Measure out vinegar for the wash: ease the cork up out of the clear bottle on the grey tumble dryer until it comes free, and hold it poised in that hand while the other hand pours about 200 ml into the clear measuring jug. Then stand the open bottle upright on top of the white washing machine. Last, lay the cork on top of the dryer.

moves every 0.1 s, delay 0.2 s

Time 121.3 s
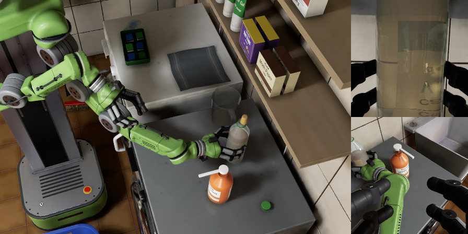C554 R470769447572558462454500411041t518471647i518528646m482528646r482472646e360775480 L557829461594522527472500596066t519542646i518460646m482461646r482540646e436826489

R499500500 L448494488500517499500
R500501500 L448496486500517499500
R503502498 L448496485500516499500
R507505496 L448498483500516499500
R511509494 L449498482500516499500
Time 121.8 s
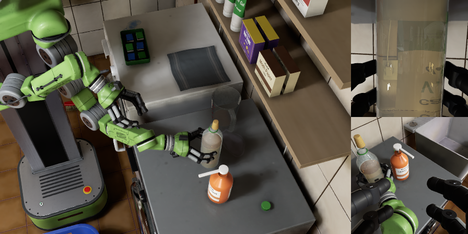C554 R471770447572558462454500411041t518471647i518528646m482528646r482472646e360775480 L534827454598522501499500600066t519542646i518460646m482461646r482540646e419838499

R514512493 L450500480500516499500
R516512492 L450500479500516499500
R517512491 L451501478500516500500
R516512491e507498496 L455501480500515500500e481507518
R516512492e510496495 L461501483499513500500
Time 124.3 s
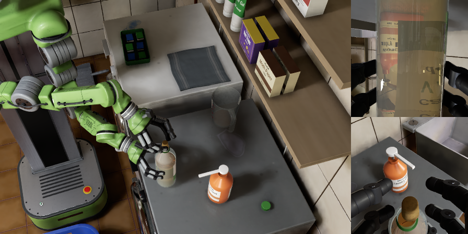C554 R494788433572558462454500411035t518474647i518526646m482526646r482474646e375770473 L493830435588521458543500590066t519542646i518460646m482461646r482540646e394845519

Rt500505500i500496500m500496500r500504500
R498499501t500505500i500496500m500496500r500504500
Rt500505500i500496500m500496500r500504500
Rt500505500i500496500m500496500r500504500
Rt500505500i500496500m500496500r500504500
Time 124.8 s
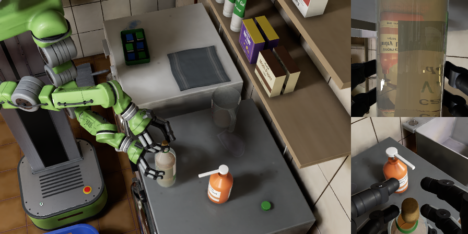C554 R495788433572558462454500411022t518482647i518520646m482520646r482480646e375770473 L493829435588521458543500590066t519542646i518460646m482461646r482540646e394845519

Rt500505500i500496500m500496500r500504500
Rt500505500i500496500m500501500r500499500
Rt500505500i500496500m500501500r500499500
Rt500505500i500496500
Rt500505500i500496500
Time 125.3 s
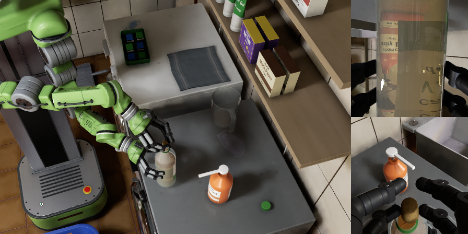C554 R495788433572558462454500411009t518490647i518515646m482519647r482481647e375770473 L493829435588521458543500590066t519542646i518460646m482461646r482540646e394845519

Ri500496500
R497497501i500496500
R497495501i500496500
R498493501i500495500
R498492501i500495500
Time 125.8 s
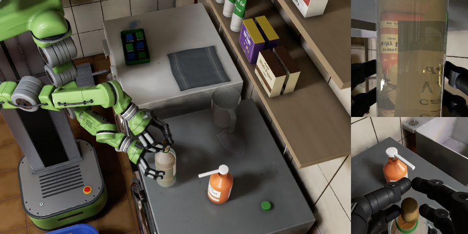C554 R495787433572558462454500411000t518495647i518509647m482519647r482481647e375770473 L493829435588521458543500590066t519542646i518460646m482461646r482540646e394845519

R497491501t500504498i500495497m500495498r500505498
R497484501t500501500i500496500m500497500r500503500
R497477502i500498499m500499500r500501500e504493499 Le501499499
R492470505t500504498i500493497m500495498r500505498e503496501
R485467508m500495498r500505498
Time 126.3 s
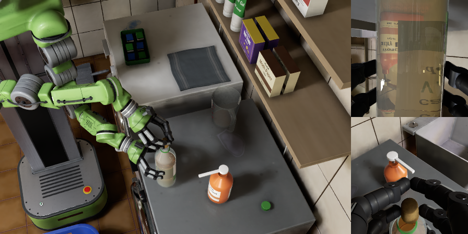C554 R495781433572558462454500411000t518494647i518508648m482518647r482482647e376767472 L493829435588521458543500590066t519542646i518460646m482461646r482540646e394845519

R476464512t500505497i500493497m500495498r500506498
R470463516t500505498m500495499r500505499
R468465517
R470469516
R478479511t500504498
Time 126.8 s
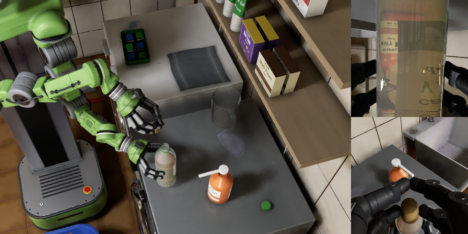C554 R484764439573557462454500411000t518495647i518507647m482518646r482482646e372766475 L493829435588521458543500590066t519542646i518460646m482461646r482540646e394845519

R487488507
Ri500494497
hold
hold
Rt500503498i500495498
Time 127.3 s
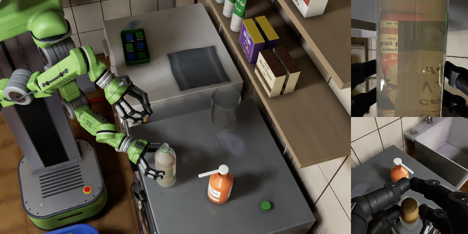C554 R478758442572558462454500411000t518495647i518507647m482517647r482482647e370766477 L493830435588522458543500590066t519542646i518460646m482461646r482540646e394845518

R497498502 L497497501
hold
R497498502
R497498502
hold
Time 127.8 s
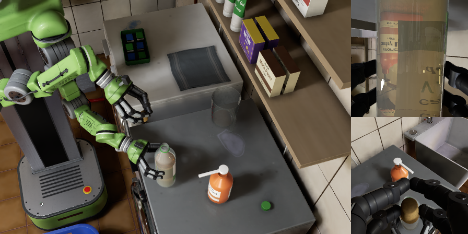C554 R478758442572558462454500411000t518494646i518507647m482517647r482482647e370766477 L493829435588521458543500590066t519542646i518460646m482461646r482540646e394845519

hold
hold
L498495501
L499493501
Rt500503498i500496498 L500487504501498500500
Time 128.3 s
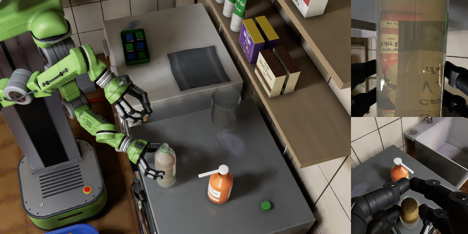C554 R478758442572558462454500411000t518494646i518507647m482517647r482482647e370766477 L493829435588521458543500590066t519542646i518460646m482461646r482540646e394845519

L503482510503496500500
L508479518506492500500
Rt500502499 L513480526509488500500
L515482530511486500500
L515484531511485500500
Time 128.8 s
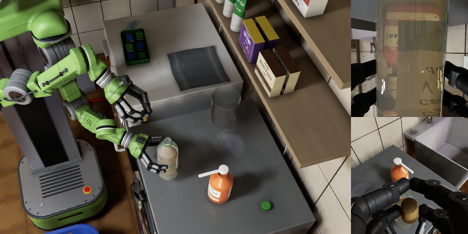C554 R478758442572558462454500411000t518494646i518507646m482517647r482482647e370766477 L497822442592525469534493594066t519542646i518460646m482461646r482540646e397844515

L515485531511485501500
L516485532511485501500
L517486535512485500500
L517487539512486500500
L518488543512486500500
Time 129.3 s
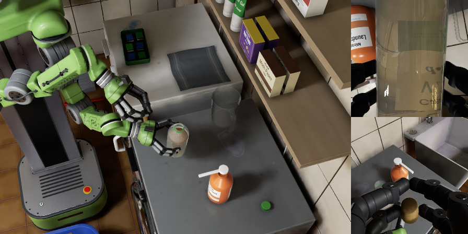C554 R478758442572558462454500411000t518494646i518507646m482517647r482482647e370766477 L506816459596529499509474596066t519542646i518459646m482461646r482540646e404840508

L519490546512487500500
L520491549512488500500
L519492550511489501500
L518494551511490501500
L517495551511492500500
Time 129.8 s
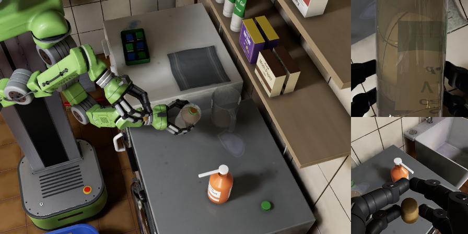C554 R478758442572558462454500411000t518494646i518507646m482517647r482482647e369766477 L516812481593528523491457590066t519542646i518459646m482461646r482540646e408839507

L517497551510493500500
L517498552509493500500
L517498552509494500500
L516498551510494501500
L516499551510494501500
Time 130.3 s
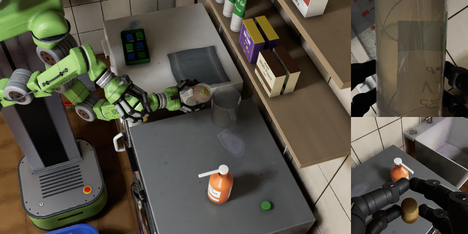C554 R478758442572558462454500411000t518494646i518507646m482517647r482482647e369766477 L525811508589524540480442579066t519542646i518459646m482461646r482540646e412838511

L517500551511495501500
L517502552512495501500
L516504550513495502500
L514508542514496503500
Ri500497499 L511512531516497504500
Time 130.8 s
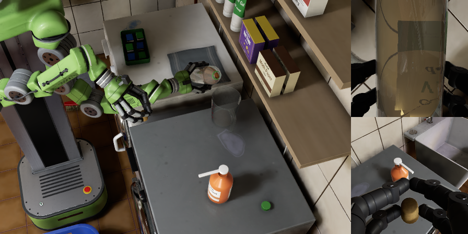C554 R478758442572558462454500411000t518494646i518507646m482517647r482482647e369766477 L535812535584517552475428564066t519541646i518459646m482461646r482540646e415839516

L506514516515498505500
L502513503513499505500
L499509497509500504500
L499504498505500502500
L498500500
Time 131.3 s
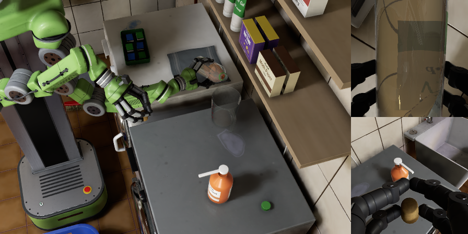C554 R478758442572558462454500411000t518494646i518507646m482517647r482482647e369766477 L539819545580511559479413544066t519541646i518459646m482460646r482540646e417840518

hold
hold
hold
hold
hold
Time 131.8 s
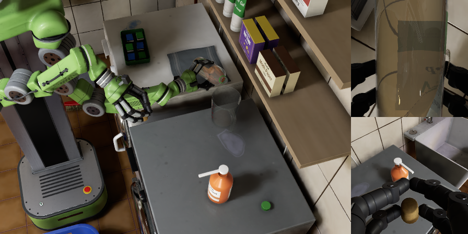C554 R478758442572558462454500411000t518494646i518507646m482517647r482482647e369766477 L539820545580510559480411542066t519541646i518459646m482460646r482540646e417840518

hold
L498496500
L498496500501500500500
hold
hold
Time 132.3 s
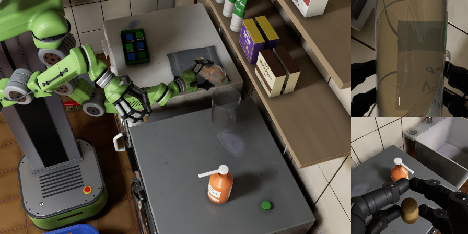C554 R478758442572558462454500411000t518494646i518507646m482517647r482482647e369766477 L539820545580510559480411542066t519541646i518459646m482460646r482540646e417840518

hold
hold
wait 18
Li501536491m501535491r501465490
Li501536491m501535491r501465490
Li501536490m501535491r501465490
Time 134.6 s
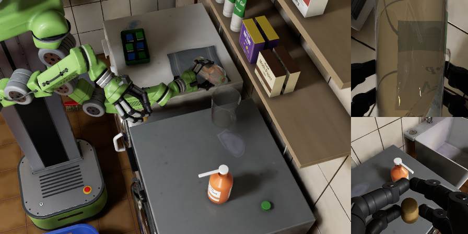C554 R478758442572558462454500411000t518494646i518507646m482517647r482482647e369766477 L539820545580510559480411542066t519541646i518459646m482460646r482540646e417840518

Li501537490m501536491r501465490
Li501537491m501536491r501465491
Li501537491m501536491r501465491
Li501536491m501536491r501465491
L497497501501500501500i501537490m501536491r501465491
L497496502503500501500i501537490m501536491r501465491
L497495503505500502500i501537490m501536491r501465491
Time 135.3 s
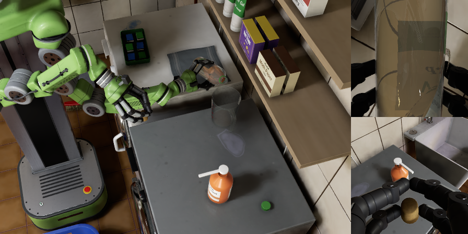C554 R478758442572558462454500411000t518494646i518507646m482517647r482482647e369766477 L539820545580510559480411542066t519541646i518459646m482460646r482540646e417840518

L497495504506500503500i501537490m501536491r501465491
L496494504507500503500i501537490m501536491r501465491
L496494504509500504500i501537490m501536491r501465491
L497494504510500504500i501537490m501536491r501465491
L497493504509500504500i501537490m501536491r501465491
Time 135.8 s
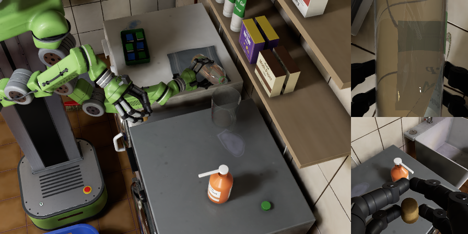C554 R478758442572558462454500411000t518494646i518507646m482517647r482482647e369766477 L539819546580508560484408534066t519541646i518459646m482460646r482540646e416840518

L497493503509500504500t500473494i500540489m500539489r500462489
L497493502509500504500
L497494502509500504500
L497494502509500504500
L497494502509500503500
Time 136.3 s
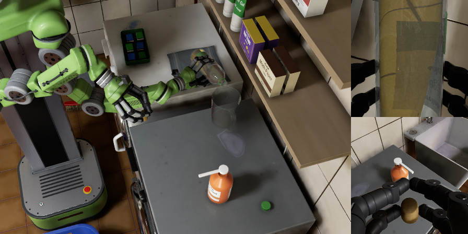C554 R478758442572558462454500411000t518494646i518507646m482517647r482482647e369766477 L538817547579505561491402519066t519541646i518459646m482460646r482539646e416840519

L498494502508500503500
L498494501506500503500
L498495501504500502500
L498496501503500501500
L498496501
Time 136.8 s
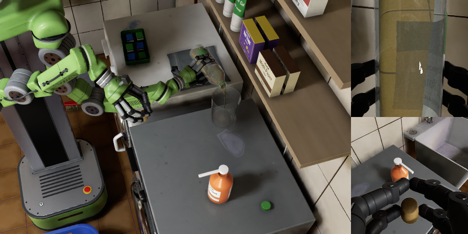C554 R478758442572558462454500411000t518494646i518507646m482517647r482482647e369766477 L538815548579501561498400504066t519541646i518459646m482460646r482539646e415840519

hold
L498496500501500500500
hold
L498497501501500501500
L498497501
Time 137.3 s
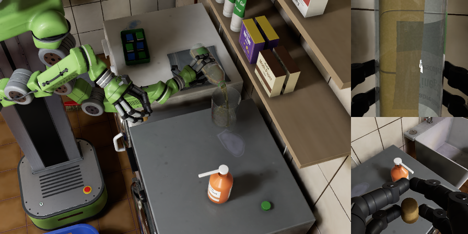C554 R478758442572558462454500411000t518494646i518507646m482517647r482482647e369766477 L538814548579500561499400502066t519541646i518459646m482460646r482539646e415840519

L498497501501500500500
L498497500501500500500
hold
L498497500501500500500
L498497501
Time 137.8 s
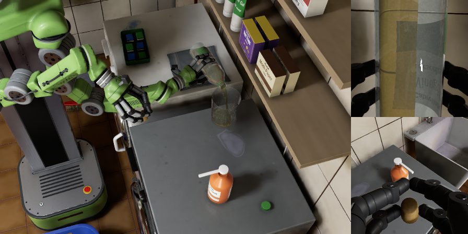C554 R478758442572558462454500411000t518494646i518507646m482517647r482482647e369766477 L538814548579500561500400500066t519541646i518459646m482460646r482539646e415839519

L498497501501500501500
L498496501501500501500
hold
L498498501
L498500500499500499500
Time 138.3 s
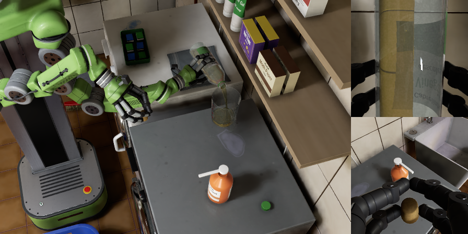C554 R478758442572558462454500411000t518494646i518507646m482517647r482482647e369766477 L538813548579500561501400499066t519541646i518459646m482460646r482539646e415839519

L499501500496500498500
L499502500492500496500
L499503500489500495500
L499505499487500494500
L499504498486500493500
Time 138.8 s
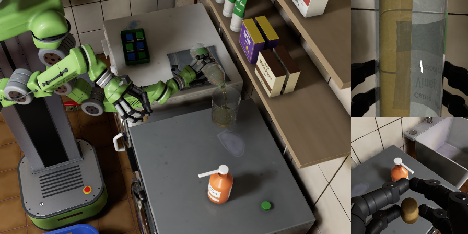C554 R478758442572558462454500411000t518494646i518507646m482517647r482482647e369766477 L538815548579502561498400506066t519541646i518459646m482460646r482539646e416840519

L500503497485500493500
L500501497485500493500
L499496498485500493500
L498490500485500493500
L497487501485500492500
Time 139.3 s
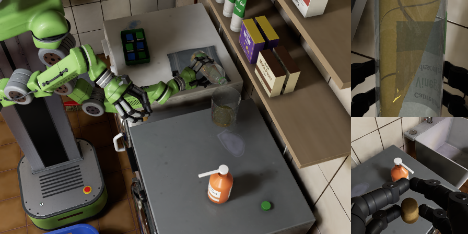C554 R478758442572558462454500411000t518494646i518507646m482517647r482482647e369766477 L538818547580507560487405529066t519541646i518459646m482460646r482539646e416840518

L496488501485500492500
L494492500485499493500
L492494498485499493500
L490498496486498492500
L488500494486497491500
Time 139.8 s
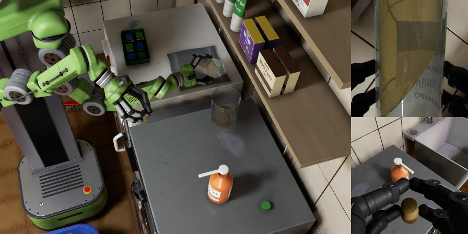C554 R478758442572558462454500411000t518494646i518507646m482517647r482482647e369766477 L538814546581512558474420554066t519541646i518459646m482460646r482539646e417839519

L486503493486497492500
L485505493486497492500
L484507492486497492500
L484507492486496491500
L484507492486496491500
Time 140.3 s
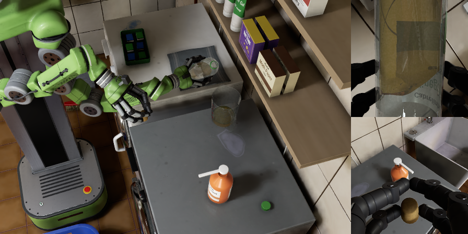C554 R478758442572558462454500411000t518494646i518507646m482517647r482482647e369766477 L531816543580516557460444572066t519541646i518459646m482460646r482539646e412841518

L485506492486496491500
L485506492485497492500
L484507491485497492500
L484507492486496491500
L485507492486496491500
